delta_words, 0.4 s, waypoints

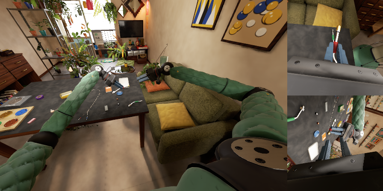R -30 353 620, -90 42 5, -39 -78 -50, 28. L -179 434 646, 75 66 -3, 0 -5 -100, 12. Camera 600, 0 63 78, 100 0 0

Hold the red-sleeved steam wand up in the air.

R left 42 down 20 away 3 tipnear 42 cw 20 tipleft 2 L right 8 up 26 near 16 cw 4 tipright 5 close 12
